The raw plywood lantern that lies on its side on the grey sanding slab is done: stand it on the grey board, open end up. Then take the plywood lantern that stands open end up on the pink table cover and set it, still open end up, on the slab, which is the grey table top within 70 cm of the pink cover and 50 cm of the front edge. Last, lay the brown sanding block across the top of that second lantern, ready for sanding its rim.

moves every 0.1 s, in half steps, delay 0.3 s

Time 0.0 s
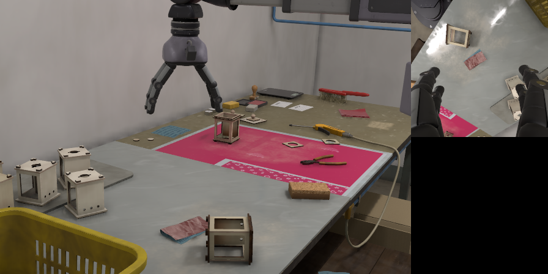C516 R490561522500600500402500479126t518426647i518574647m482574647r482426647e513499513

hold
R503500484500512500500t500506500i500494500m500494500r500506500
R506500462500528500500t500512500i500489500m500489500r500511500
R511500443500548500500t500511500i500489500m500489500r500511500
R519500436500562500500t500506502i500490503m500490503r500510503
R526500440500570500500t500496500i500500499m500500499r500500499
R532500453500572500500t500499499i500500499m500500499r500500499
R533500466500574500500i500501498m500501498r500499498
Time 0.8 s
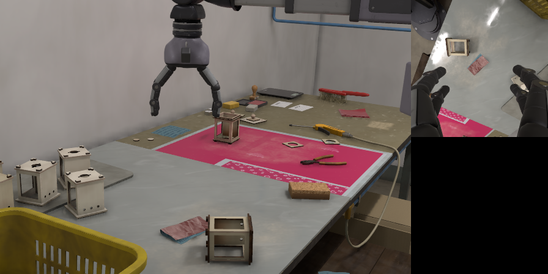C516 R492561512500600500401500510108t518438647i518562647m482562647r482438647e516499504

R537500477500574500500t500503500i500499500m500499500r500501500
R539500489498572500500t500513502i500481502m500481502r500519502
R541500498498574500500t500502500i500500499m500500499r500500499
R542500506500572500500i500503499m500503499r500497499
R543500511500572500500
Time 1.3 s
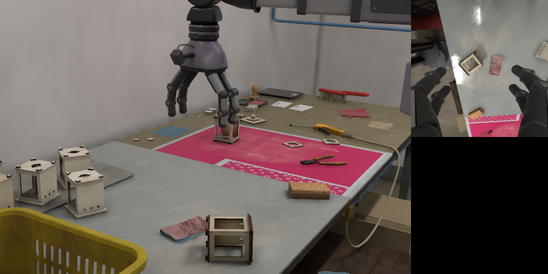C516 R502561504500600500428500570102t518440647i518558647m482558647r482442647e525499497

R544500517500568500500
R541500520500564500500
R533500519500552500500
R524500515500536500500
R515500509502520500500
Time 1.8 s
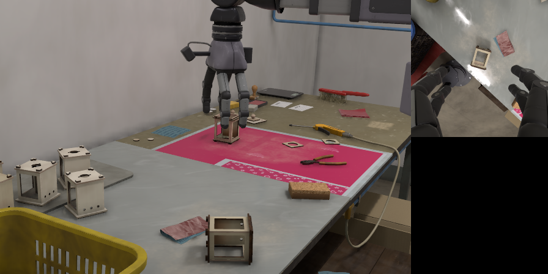C516 R513561507500600500483500599106t518439647i518561647m482561647r482439647e536499499

hold
R502500500500502500500
hold
hold
R500502500
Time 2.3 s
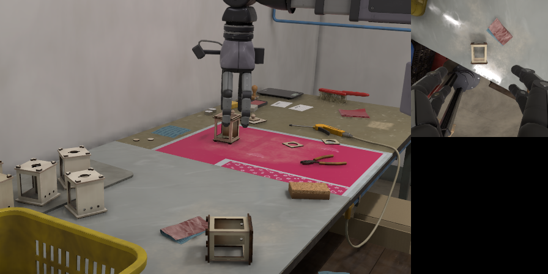C516 R516561509500600500501500600106t518439647i518561647m482561647r482439647e540499500

R500510500e498512500
R500522500e498522500
R500536500e498534500
R500544500e498542500
R500554500e498546500
R500558500e498546500
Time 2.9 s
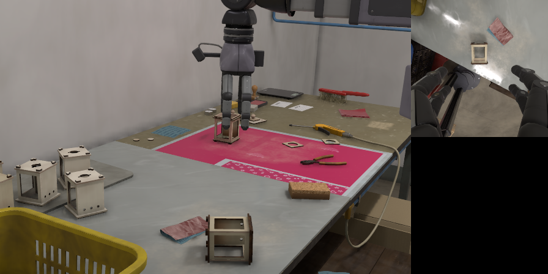C516 R516564509500600500501500600106t518439647i518561647m482561647r482439647e540503501

R500558500e498544500
R500558500e498544500
R500558500e498546500
R500558500e498546500
R500560500e498546500
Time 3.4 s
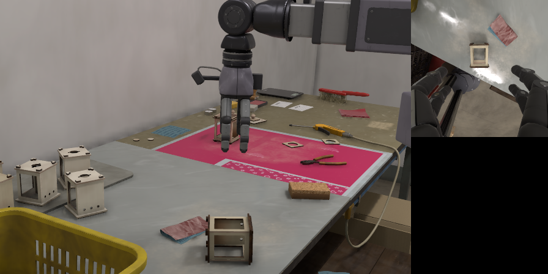C516 R516576509500600500501500600106t518439647i518561647m482561647r482439647e540516501

R500558500e498544500
R500558500e498544500
R500558500e498544500
R500558500e498544500
R500560500e498544500
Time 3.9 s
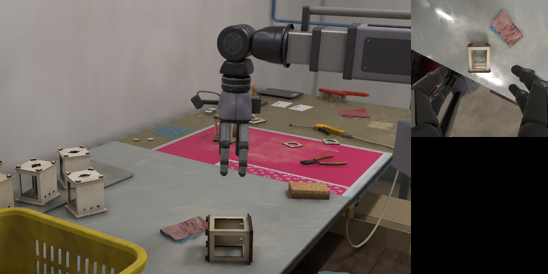C516 R516589509500600500501500600106t518439647i518561647m482561647r482439647e540528501

R500558500e498544500
R500560500e498546500
R500558500e498546500
R500554500e498544500
R500546500e498546500
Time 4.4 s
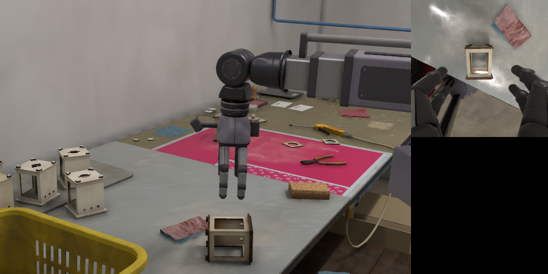C516 R516601509500600500501500600106t518439647i518561647m482561647r482439647e540541501

R500532500e498532500
R500516500e498516500
R500502500
hold
hold
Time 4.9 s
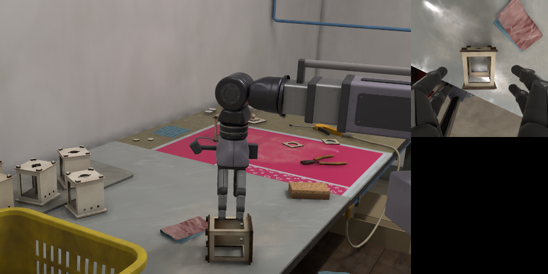C516 R516612509500600500501500600106t518439647i518561647m482561647r482439647e540550500

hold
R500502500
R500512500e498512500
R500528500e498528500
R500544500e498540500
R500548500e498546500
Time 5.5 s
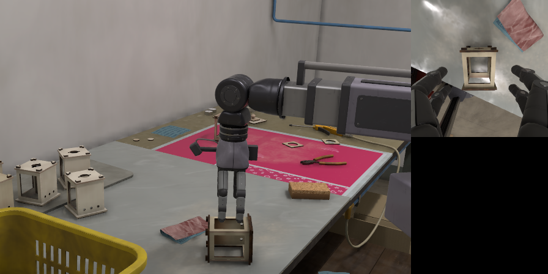C516 R516612509500600500501500600106t518439647i518561647m482561647r482439647e540551501

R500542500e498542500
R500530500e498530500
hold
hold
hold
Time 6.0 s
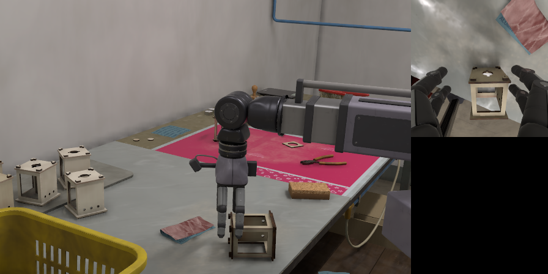C516 R516623509500600500501500600106t518439647i518561647m482561646r482439647e540562500

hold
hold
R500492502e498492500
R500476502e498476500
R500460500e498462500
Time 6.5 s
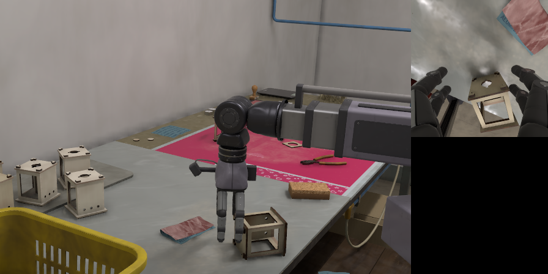C516 R516623509500600500501500600106t518439647i518561647m482561646r482439647e540562500

R500452500e498456500
R500456500e498456500
R500466500e498466500
hold
hold
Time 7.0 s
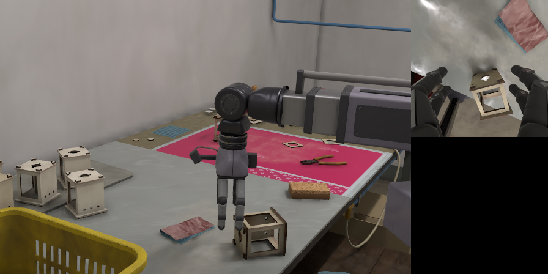C516 R516614509500600500501500600106t518439647i518561647m482561646r482439647e540552501

hold
R525500509500490500500t500501500i500499500m500499500r500501500
R549500520500478500500
R568498526500470500500
R571500524500468500500
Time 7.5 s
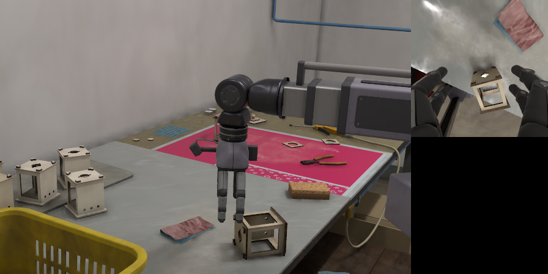C516 R518612510500600500499500600105t518439647i518561647m482561646r482439647e541550501

R562500518500474498500
R542500513500482498500
R519500506
R507500504500496500500
hold
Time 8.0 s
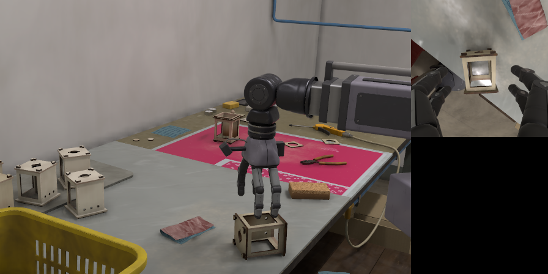C516 R533612516500600500475500597104t518440647i518560647m482560646r482440647e556550505

hold
hold
R498510500e500510498
R500526500e500526498
R500542500e500540498
R500548500e500546498
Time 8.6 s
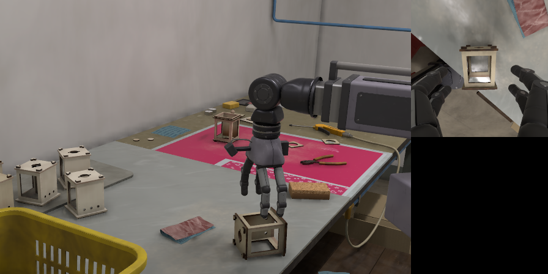C516 R534613516500600500473500596104t518440647i518560647m482560646r482440647e557551505

R500542500e500542498
R500530500e500530498
hold
hold
hold
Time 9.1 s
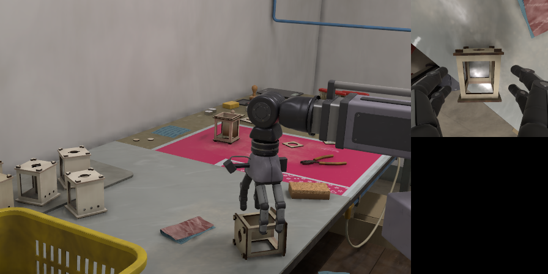C516 R534623516500600500474500596104t518440647i518560647m482560646r482440647e557561505

hold
Rt500501500i500498500m500498500r500502500
Rt500507500i500492500m500492500r500508500
Rt500511500i500488500m500487500r500512500
Rt500510500i500488500m500487500r500512500
Rt500507500i500488500m500487500r500512500
Rt500504500i500488500m500488500r500512500
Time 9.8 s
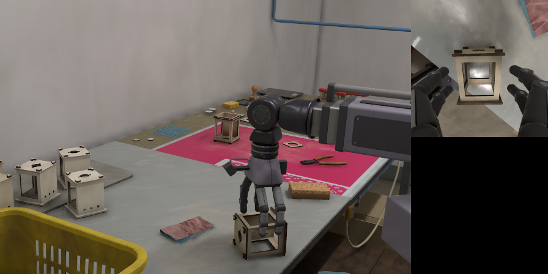C516 R534623516500600500474500596091t518446647i518553646m482554646r482446646e557561505

Rt500505500i500488500m500488500r500512500
Rt500506500i500489500m500500501r500500501
Rt500508500i500501500m500501500r500499500
Rt500498500i500497500m500496500r500504500
Rt500503500i500490499m500489499r500513499
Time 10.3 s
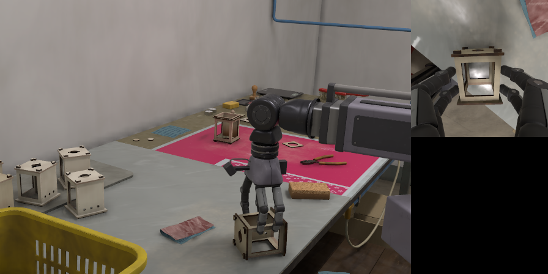C516 R534623516500600500474500596069t518455647i518540647m482541647r482456647e557561505

Rt500507499i500480497m500481497r500518498
Rt500511499i500481497m500481497r500519498
Rm500483497r500520497
Ri500483497
hold
hold
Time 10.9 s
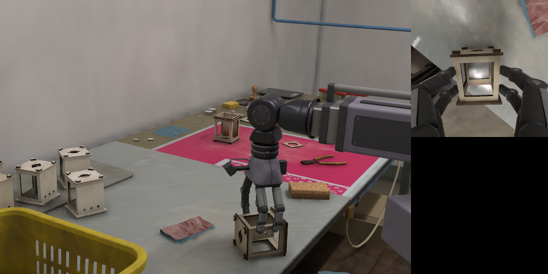C516 R534623516500600500474500596067t518456647i518539647m482539647r482457647e557561505

R500500500500484500500
R500500500500464500500
R500500500500448500500
R500500500500438500500
R500500500500438500500
R500500500500442500500
R500500500500458500500
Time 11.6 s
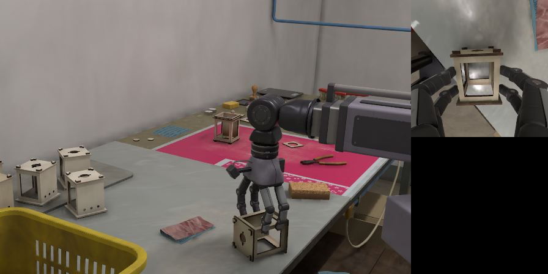C516 R534623516500600500443500582067t518456647i518539647m482539647r482457647e556561505

R500500500500470500500
hold
R500500500500496500500
hold
hold
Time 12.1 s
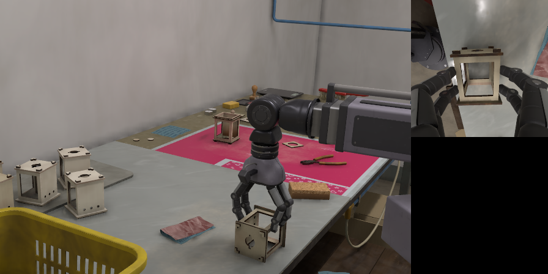C516 R534623516500600500418500557067t518456647i518539647m482539647r482457647e556561505

Rt500505500i500491499m500491499r500510499
Rt500501500i500499500m500499500r500500501
Rt500499500i500501500m500501500r500499500
Rt500498500i500502500m500502500r500499500
R500500500500500502500t500498500i500502500m500502500r500499500
Rt500497500i500503500m500503500r500498500
Rt500492500i500511500m500511500r500492500
R502500502498500502500t500488500i500516500m500516500r500487500
R503498505491500506500t500488500i500516500m500516500r500487500
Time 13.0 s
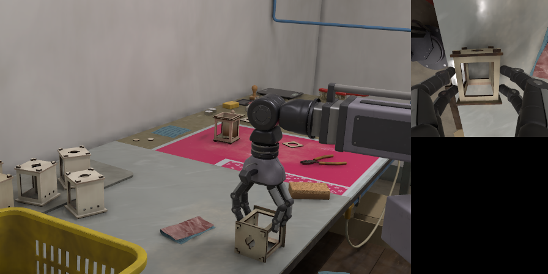C516 R534623516500600500418500557073t518453647i518542647m482542647r482454647e557561505

R506496509479500514500t500494500
R510490512467500522500t500498500
R513480517460500529500
R513468519455500532500
R513456519455500532500
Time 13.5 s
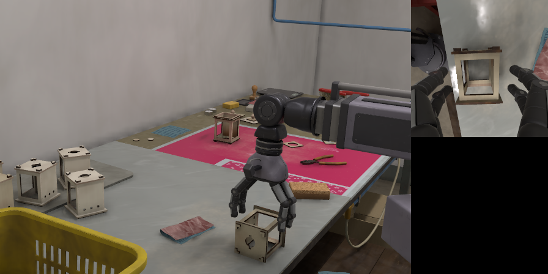C516 R535622517490598485418500557103t518440647i518559647m482560647r482440647e562561513

R513448517457500532500
R511444516459500531500
R508452512469500522500
R506464509476500516500
R504480503488500508500
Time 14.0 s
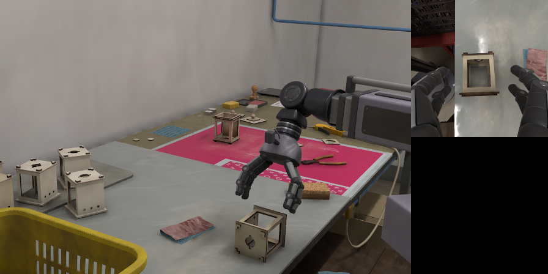C516 R538610521465579449418500557104t518440647i518560647m482560647r482440647e577561534

hold
hold
R500500500500500500500
hold
R500510500e500510502
R500524500e500524502
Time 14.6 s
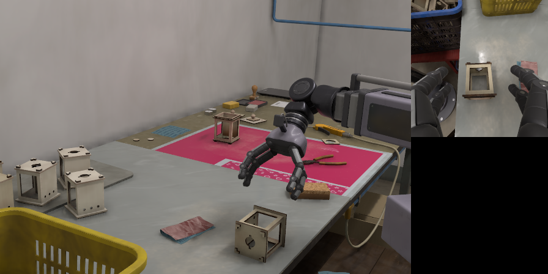C516 R538604522459570442418500557104t518440647i518560647m482560647r482440647e579561539

R500540500e498536500
R500554500e496544497
R500560500e496546497
R500558500e496546497
R500554500e498546500
R500550500e500544502
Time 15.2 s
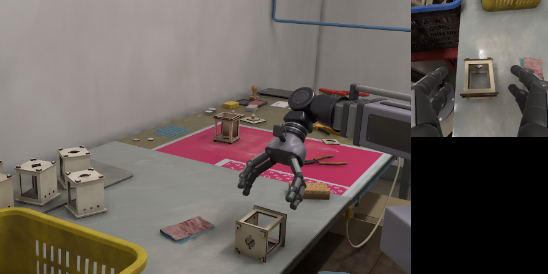C516 R538613522460571442418500557104t518440647i518560647m482560647r482440647e579571538

R500546500e502546502
R500534500e503540507
R500516500e501520504
hold
hold
